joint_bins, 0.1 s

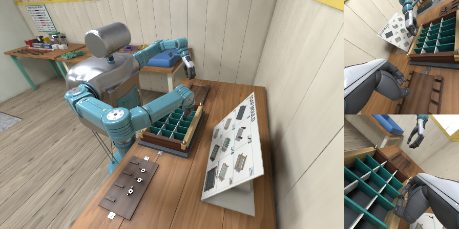R joints 104 23 -90 86 109 -58 -30, 525 7 112, 0 0 -100, 4 100 0, 4, tips 18 33 107, 18 59 108, 7 44 63. L joints 119 92 -91 127 99 -66 1, 425 335 170, 0 0 -100, -82 57 0, 18, tips 15 -30 124, 21 -63 126, 4 -63 125. Torso joints 215. Base. Camera 726 -631 660, -33 71 -63, 93 37 -7

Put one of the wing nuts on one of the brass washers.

127 109 129 107 128 126 126 0 128 128 128 128 128 128 128 128 128 128 128 128 128 128 128 128 49 128 128 128 128 128 128 128 128 128 128 128 128 128
